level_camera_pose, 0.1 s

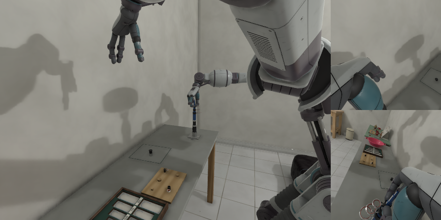R 211 367 1311, 5 99 -15, -74 -6 -67, 4, tips 24 40 133, 28 73 135, 9 56 79. L -142 -16 684, 0 100 0, 77 0 -64, 119, tips 21 14 152, 30 -130 154, 6 -130 154. Camera 622, -1 28 96, 100 5 0
R553592578505599485426494433004t500500500i500500500m500500500 L464496421500600500577500436119t500500500i500500500m500500500

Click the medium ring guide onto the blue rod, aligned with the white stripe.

R553597578506599485426494433000t503526487i504475484 L464496422500600500577500436119
